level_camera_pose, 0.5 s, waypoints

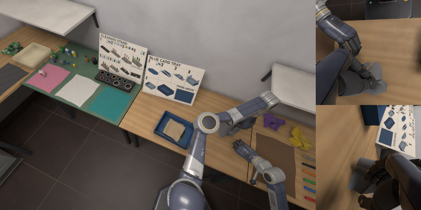R 561 903 234, 36 72 59, -85 -1 53, 31, tips 15 24 124, 21 70 125, 4 70 125, -12 70 122, -28 73 110. L 477 758 350, -20 84 50, -18 -53 83, 0, tips 14 -43 125, 20 -52 126, 4 -50 127, -13 -47 122, -28 -49 110. Base. Camera 1004, 4 86 50, 100 -5 0
R640726309536572559415499553031t500500500i500500500m500500500r500500500l500500500 L619690337480584550482447583000t500500500i500500500m500500500r500500500l500500500 B500500500

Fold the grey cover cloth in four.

R637722308537564568413498549031 L618689338466584542458446573000t503472489i500516494m501509495
